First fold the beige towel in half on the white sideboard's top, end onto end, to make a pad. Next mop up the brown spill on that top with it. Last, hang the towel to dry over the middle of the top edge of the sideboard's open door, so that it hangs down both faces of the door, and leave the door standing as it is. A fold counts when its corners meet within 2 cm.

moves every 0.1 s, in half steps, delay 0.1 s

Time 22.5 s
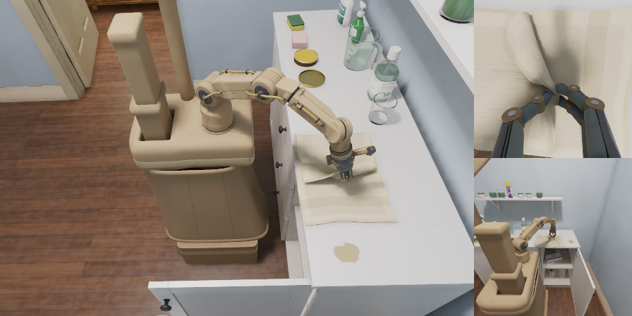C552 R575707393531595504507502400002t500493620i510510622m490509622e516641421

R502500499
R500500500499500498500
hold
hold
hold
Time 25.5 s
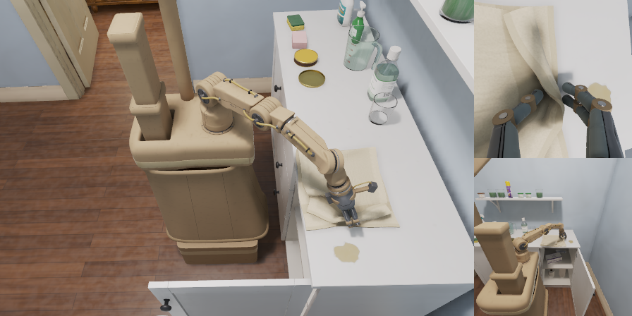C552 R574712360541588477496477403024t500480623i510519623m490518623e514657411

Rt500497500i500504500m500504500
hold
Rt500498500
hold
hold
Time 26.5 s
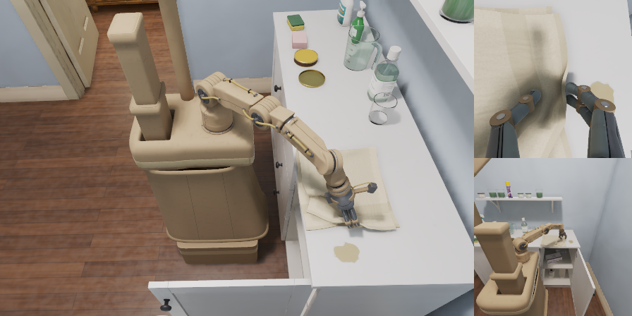C552 R574713361542588479491481402031t500477622i510522623m490522623e514656411

R497506505520518489500
R492504506519516492500
R489504506520514497500
R488504507522512498500
R485504510522512498500
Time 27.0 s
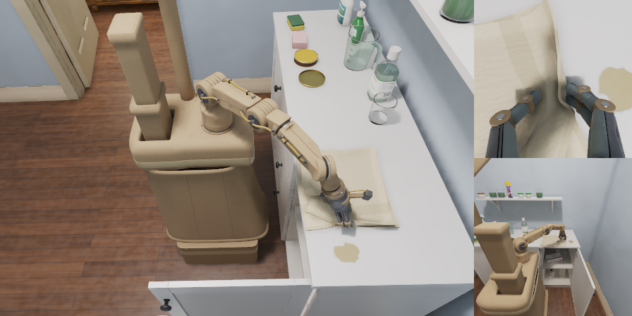C552 R572714362545588489475500403031t500477622i510522623m490522623e512656409

R479502512518510504500
R472500512516508510500
R467500513517506512500
R467500513516506513500
R464500516515508516500
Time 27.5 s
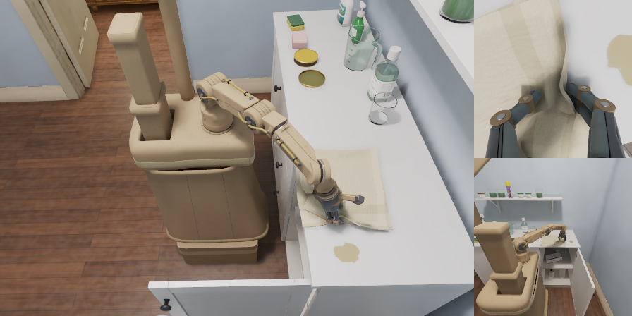C552 R565715366540592500466515407031t500477622i510522623m490522623e510656407

R462500520515508519500
R468500518510504515500
R477500513505500509500
R480500511502500506500
R483500511502500506500
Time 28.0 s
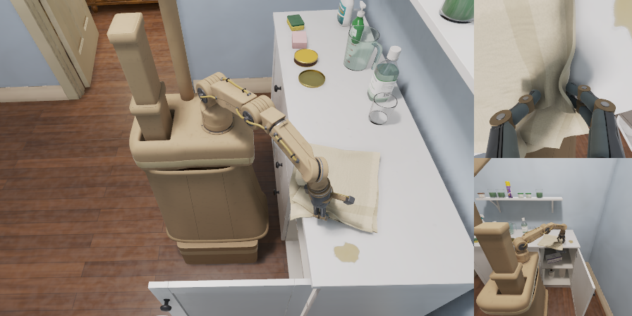C552 R556714370529596507460519410031t500477622i510522623m490522623e508652407

R489502509
hold
R500500500
hold
hold
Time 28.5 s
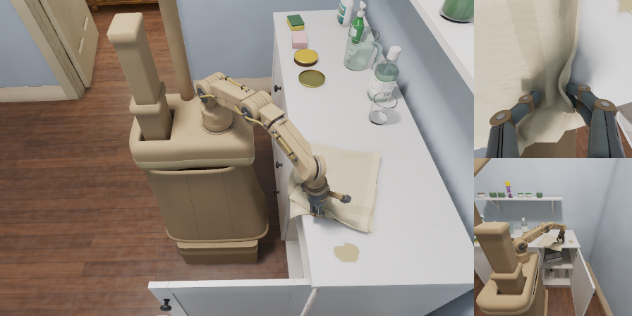C552 R554715371527596508460518410031t500477622i510522623m490522623e507649408

hold
R499494498
R499488496
R497480492
R494472489
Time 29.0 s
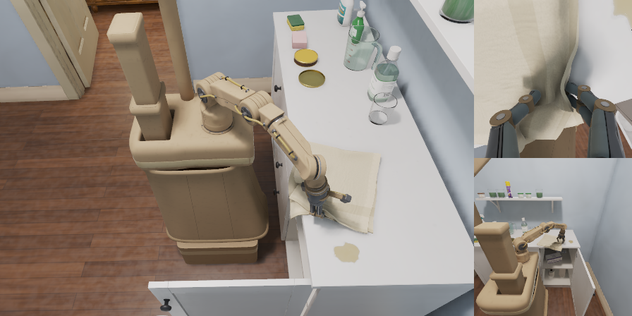C552 R554713371526596508460518410031t500477622i510522623m490522623e507649408

R495464491
R498464497500496500500t500499500i500501500m500501500
R492472506497476502500
R484482512492454503500t500498500i500502500m500502500
R476492519489438506500t500498500i500502500m500502500
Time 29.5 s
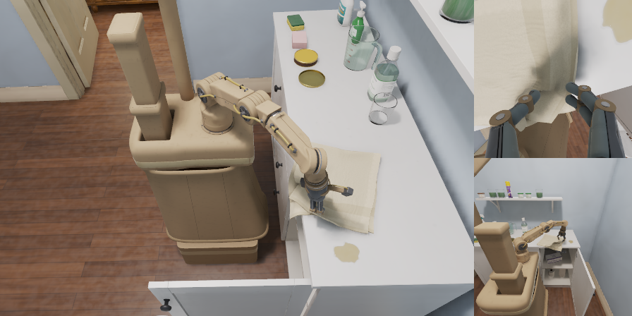C552 R552704370525597509471516406033t500476623i510523623m490523623e506648408

R470500524488428507500m500502500
R470502524488426507500t500498500i500503500m500503500
R470502524488426507500i500502500
R470502524488426507500t500497500i500503500m500503500
R470504524488426507500
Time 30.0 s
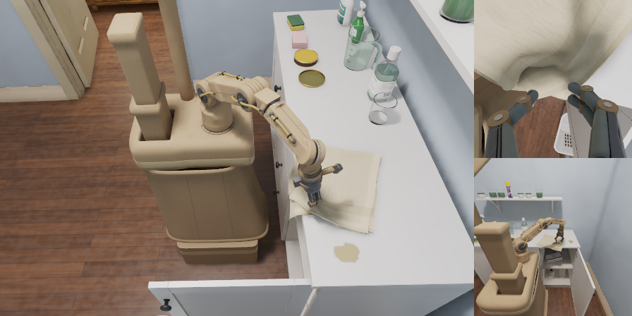C552 R544704376512599510536505407038t500473623i510526623m490526623e505639411

R470504524488426507500t500497500i500503500m500503500
R471502525488426507500m500502500
R470502524488426507500t500497500i500503500m500503500
R472502522489432506500
R484502515494458505500
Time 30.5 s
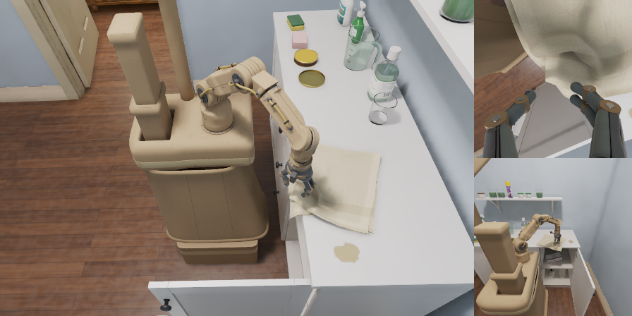C552 R535705383501600502588500452045t500470622i510529623m490529623e502630418

hold
R502500499500498500500
R502500499500500500500
hold
R502502499500498497500
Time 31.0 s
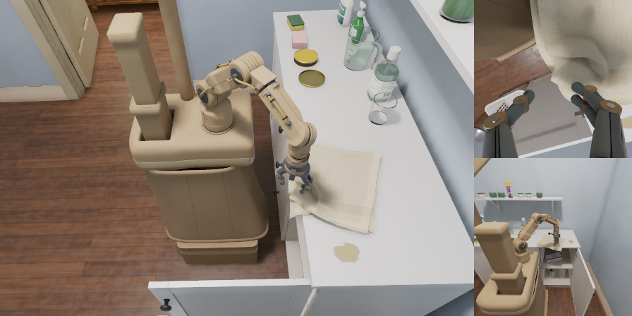C552 R534705384500600500593500464047t500469622i510530623m490530623e501627421

R499508496498488484500
R496516495495480468500
R496520495495476461500
R495520494495474461500
R497522492495474461500
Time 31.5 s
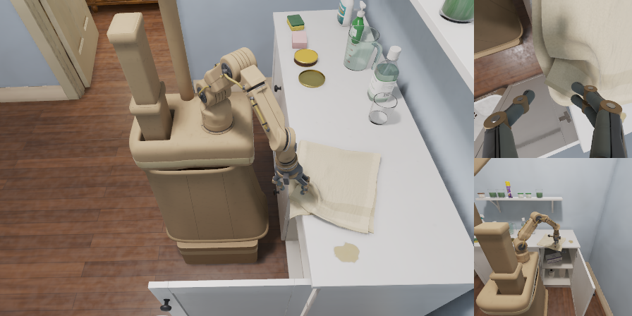C552 R533709383524597499595477479047t500469622i510530623m490530623e496624421

R497522492493476462500
R498520494494480469500
R502520496497486480500
R506520498498494488500
R507522499499498496500
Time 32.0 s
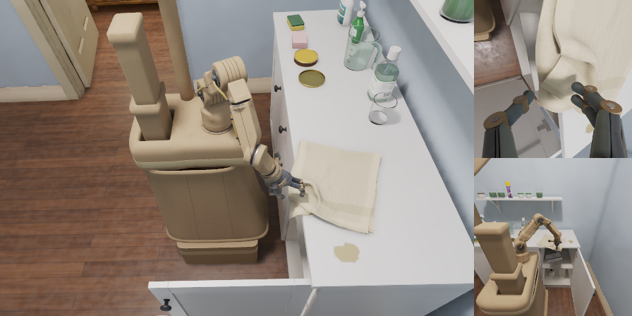C552 R533714381549587501587451497047t500469622i510530623m490530623e490626415

R508518501
R510512500t500501500i500499500m500499500
R513506500
R516502500t500503500i500497500m500497500
R516498500t500504499
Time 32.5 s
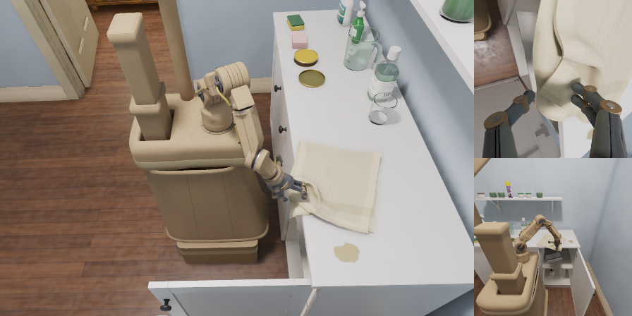C552 R535718382550587501587450497046t500469622i510530623m490530623e492628413

R514496499t500502500
R510494500t500501500
R508494501t500505499i500496499m500496499
R508492501t500502500i500497500m500497500
R507492499t500505500i500495500m500495500
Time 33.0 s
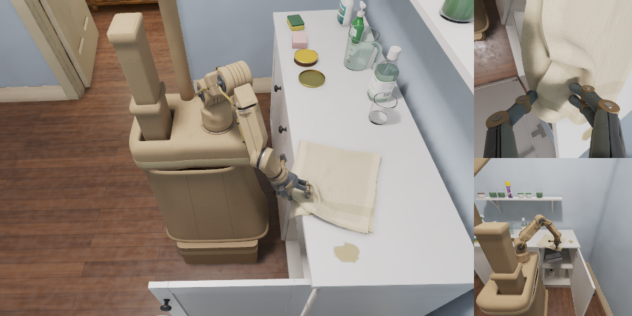C552 R538716382550587501587450497038t500474622i510526623m490526623e493628414

R504492499t500504500i500495500m500495500
R503494500t500507500i500493500m500493500
R503494500t500505500i500495500
R503492500t500506500i500493500m500493500
R500492500
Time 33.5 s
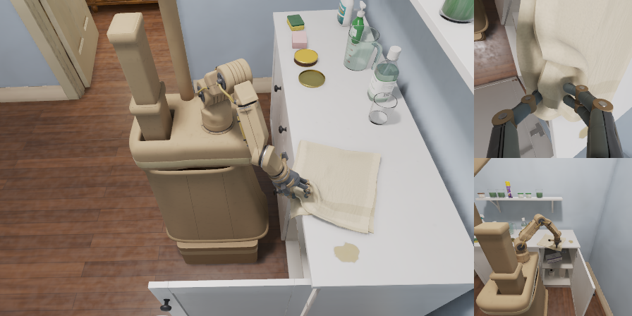C552 R539714382550587501587450497024t500481622i510519623m490519623e493628415

Rt500504500i500495500m500495500
R500496500t500504500i500495500m500495500
R500496500t500504500i500495500m500495500
Rt500504500i500495500m500495500
R502500499t500504500i500495500m500495500
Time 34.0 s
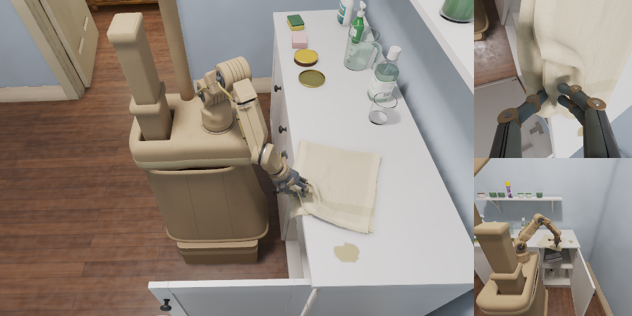C552 R539713382550587501587450497010t500487622i510511623m490512623e493627415

Rt500504500i500495500m500495500
Rt500504500i500495500m500495500
Rt500505500i500494500m500494500
Rt500506499i500493499m500494499
R502500499500498500500t500502499i500492499m500493499
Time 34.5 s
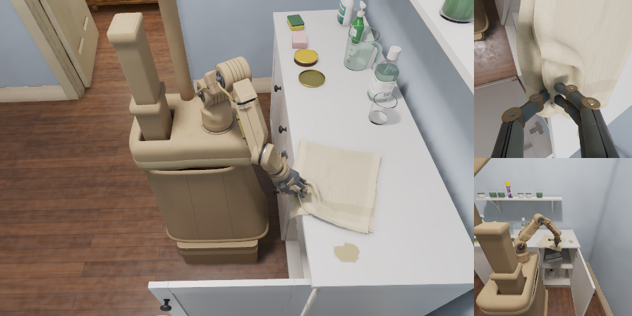C552 R539713382550587501587450497004t500489623i510508625m490506624e493627415

R497500490501490504500t500504499i500494498m500496499
R491502482499482508500t500509496i500492496m500494497
R490504477497480510500t500514494i500489494m500491495
R490504477499480508500t500516493i500487494m500489495
R491504476499478508500
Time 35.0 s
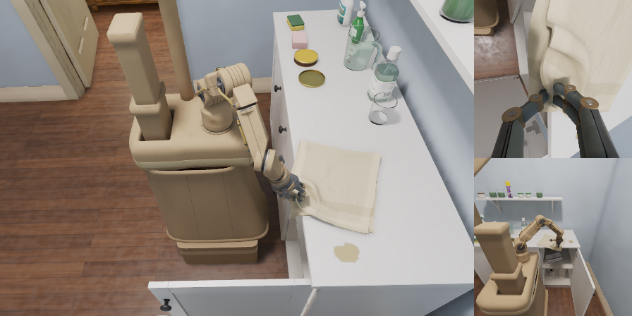C552 R537713378545589506589455509002t500489623i510507625m490504624e493629413

R491504476497478510500
R490504477494478512500m500490495
R490506477496476514500
R493508478496476514500
R494508479496478511500
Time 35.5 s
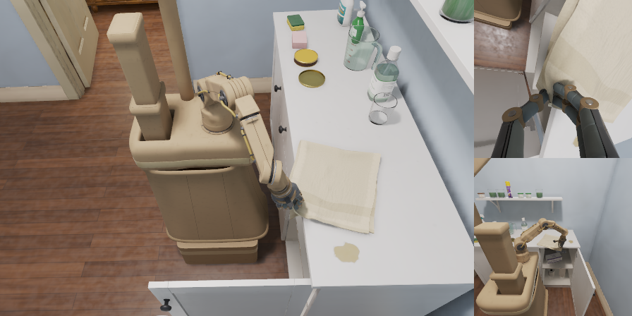C552 R533715372533594513589465530002t500489623i510507625m490504624e494636408

R496504488498486507500
hold
hold
hold
hold
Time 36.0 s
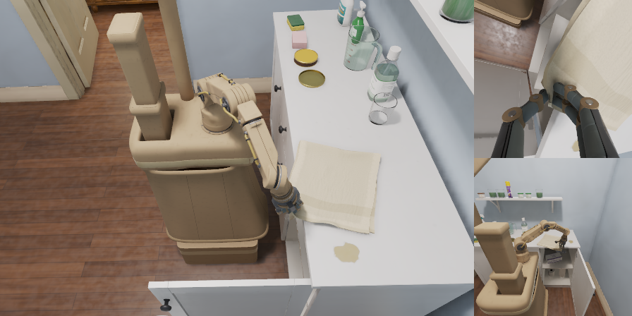C552 R532715370528595514587469538002t500489623i510507625m490504623e496640406

Rt500514494i500489495m500492496
R500500500t500509496i500493496m500497497
R498500501t500499498i500504498m500507499
Rt500502499i500501499m500504500
R498498501t500496499i500506499m500509500
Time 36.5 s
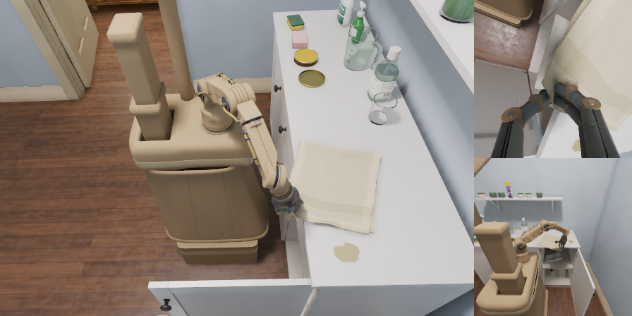C552 R532715370528595514587469538005t500489622i510509624m490507623e496639406

R498498501t500497500i500504499m500505500
R496492501t500491500i500509499m500509500
R492484499t500497500i500503500m500503500
R490474497t500494500i500507500m500507500
R493468498t500491500i500510501m500510500
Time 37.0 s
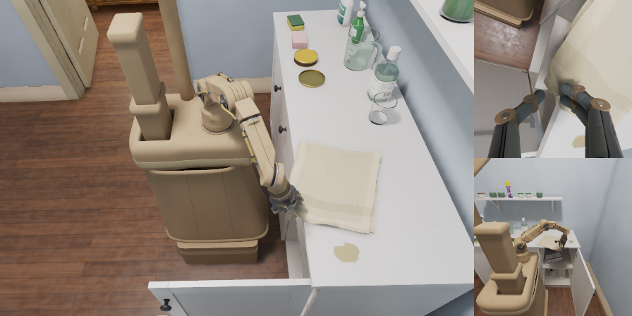C552 R530713370528595514587469538018t500483622i510516623m490515623e495638406

R505464503t500490500i500510500m500511500
R520464512498498501500
R538474519490496503500i500504500
R550488521482496506500
R557500521475494510500
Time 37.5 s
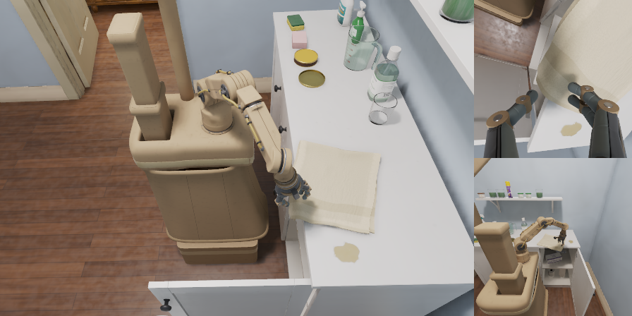C552 R535704372526596509587473541039t500473622i510526623m490526623e495633410

R563510522472494512500
R566514522470492511500
R560512521472492510500
R538506513484496505500
hold
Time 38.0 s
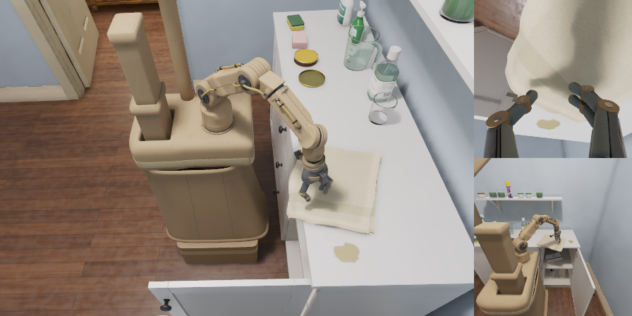C552 R551707378516598486586494550040t500473622i510527623m490527623e506631420

R500500497499500498500
hold
hold
hold
hold
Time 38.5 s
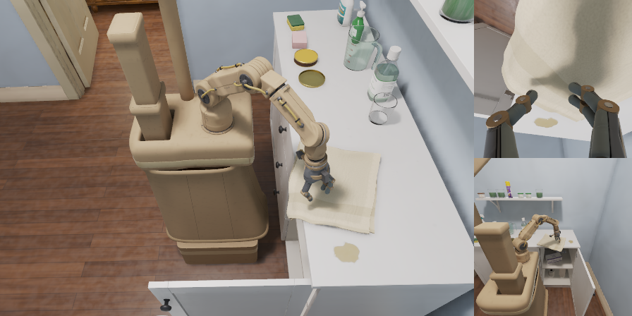C552 R551707377516597484586494551040t500473622i510526623m490527623e507631420

R500526500
R500548500
R500542500
R502526499
R501516502
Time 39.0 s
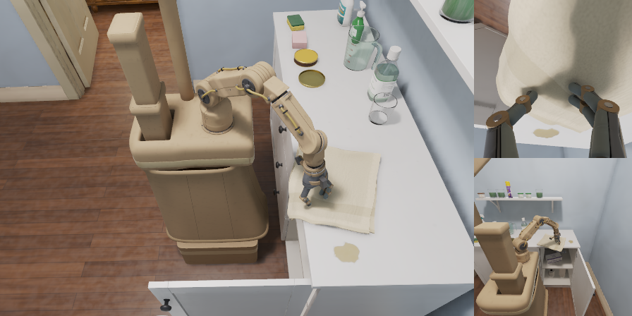C552 R551714377516597484586494551040t500473622i510526623m490527623e508634419

R503508500
R507506499500496500500
R516506498500492500500
R523504494500488500500
R529504492500484500500
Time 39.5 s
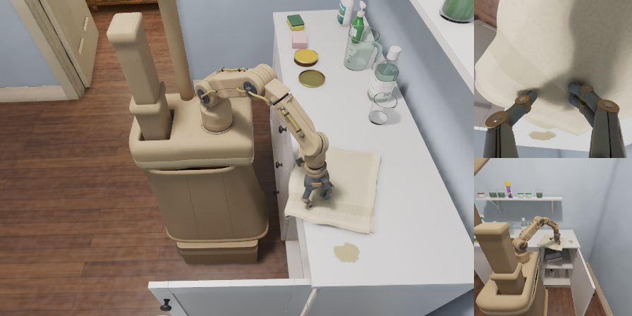C552 R553716377517597485584494554040t500472622i510526623m490527623e509636418

R532506492500484500500
R532504495499484498500
R532504495500482497500
R533506494502482499500i500502501
R532506492500484500500
